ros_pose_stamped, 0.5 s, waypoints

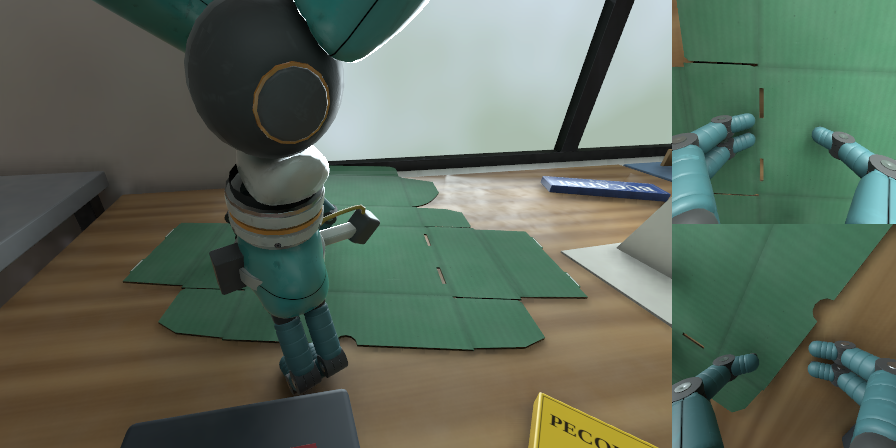R 410 11 6, 21 5 -98, -89 -41 -21, 48, tips 0 -33 130, 12 32 131, -12 31 130. L 573 15 12, 15 0 -99, -18 -98 -3, 59, tips 0 38 136, 12 -38 138, -12 -38 138. Base. Head -7 29. Camera 195 -11 247, 87 -11 -49, -13 -99 0
right_pose: {position: {x: 0.4098, y: 0.0114, z: 0.0061}, orientation: {x: -0.837, y: 0.536, z: -0.076, w: 0.076}}
right_gripper: {position: 0.0480}
right_thumb: {thumb_x: 0.0000, thumb_y: -0.0334, thumb_z: 0.1297}
right_index: {index_x: 0.0115, index_y: 0.0318, index_z: 0.1306}
right_middle: {middle_x: -0.0115, middle_y: 0.0314, middle_z: 0.1302}
left_pose: {position: {x: 0.5731, y: 0.0148, z: 0.0124}, orientation: {x: -0.993, y: 0.093, z: -0.073, w: 0.008}}
left_gripper: {position: 0.0588}
left_thumb: {thumb_x: 0.0000, thumb_y: 0.0379, thumb_z: 0.1363}
left_index: {index_x: 0.0115, index_y: -0.0377, index_z: 0.1385}
left_middle: {middle_x: -0.0115, middle_y: -0.0383, middle_z: 0.1384}
base: {forward: 0.0000, left: 0.0000, turn_left: 0.000}
head: {pan: -0.125, tilt: 0.513}

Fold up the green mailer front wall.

right_pose: {position: {x: 0.4231, y: 0.0088, z: 0.0048}, orientation: {x: -0.839, y: 0.534, z: -0.075, w: 0.078}}
right_gripper: {position: 0.0484}
right_thumb: {thumb_x: 0.0000, thumb_y: -0.0330, thumb_z: 0.1300}
right_index: {index_x: 0.0115, index_y: 0.0319, index_z: 0.1305}
right_middle: {middle_x: -0.0115, middle_y: 0.0323, middle_z: 0.1309}
left_pose: {position: {x: 0.5715, y: 0.0175, z: -0.0042}, orientation: {x: -0.993, y: 0.095, z: -0.070, w: 0.012}}
left_gripper: {position: 0.0612}
left_thumb: {thumb_x: 0.0000, thumb_y: 0.0405, thumb_z: 0.1390}
left_index: {index_x: 0.0115, index_y: -0.0378, index_z: 0.1384}
left_middle: {middle_x: -0.0115, middle_y: -0.0384, middle_z: 0.1404}
base: {forward: 0.0001, left: -0.0001, turn_left: 0.000}
